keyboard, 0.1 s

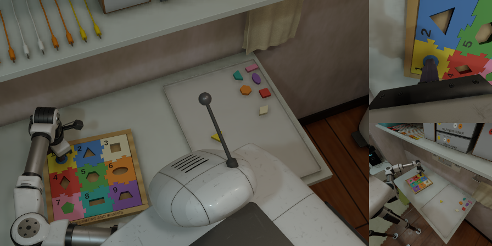R -397 1392 808, -1 100 0, 66 1 -75, 0. Base. Camera 1426, 0 83 56, 100 -1 0

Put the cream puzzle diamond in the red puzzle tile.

> d2 r3
